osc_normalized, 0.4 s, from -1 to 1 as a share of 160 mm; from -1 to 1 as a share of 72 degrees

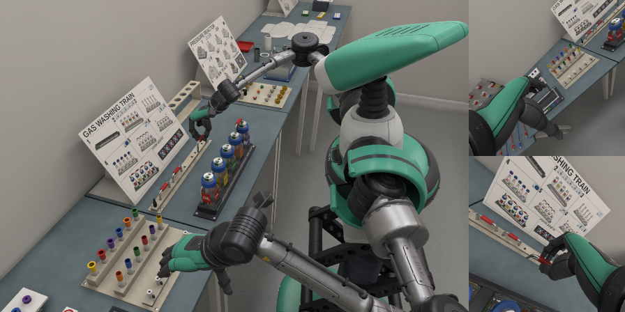R 556 -224 142, 1 0 -100, 98 -18 1, 10, tips 15 34 125, 23 59 125, 6 59 126, -10 42 58, -22 42 52. L 378 433 298, -1 0 -100, -94 34 1, 96, tips 15 12 123, 21 -106 124, 4 -106 125, -13 -107 122, -28 -104 102. Base. Camera 231 828 908, 15 -77 -62, -98 -18 -2

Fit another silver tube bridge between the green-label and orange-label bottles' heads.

[-0.462, 0.045, 0.345, 0.001, -0.001, 0.006, 1.00, 0.000, 0.000, 0.000, 0.000, 0.000, 0.000, 0.000, 0.000, 0.000, 0.000, 0.000, 0.000, 0.000, 0.000, 0.000, 0.000, 0.000, 0.000, 0.000, 0.000, 0.000, -1.00, 0.000, 0.000, 0.000, 0.000, 0.000, 0.000, 0.000, 0.000, 0.000, 0.000, 0.000, 0.000, 0.000, 0.000, 0.000, 0.000, 0.000, 0.000]
